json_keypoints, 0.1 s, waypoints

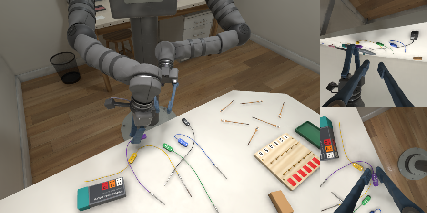R 652 -98 828, 2 -22 -98, -99 -13 1, 14. L 584 14 887, 90 -20 -39, 21 98 -1, 26. Camera 1042 -61 1381, -69 10 -72, 14 99 -1
{"right": {"points": [649.4, -71.5, 945.0, 668.9, -95.4, 827.7, 634.8, -99.7, 828.0]}, "left": {"points": [476.1, 37.6, 933.2, 588.9, 36.6, 886.2, 579.4, -8.2, 886.9]}}

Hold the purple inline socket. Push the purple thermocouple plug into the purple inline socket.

{"right": {"points": [650.6, -73.8, 933.6, 658.6, -103.1, 817.0, 638.6, -101.9, 817.1]}, "left": {"points": [469.8, 52.4, 942.7, 582.6, 50.9, 895.8, 572.9, 6.1, 896.3]}}
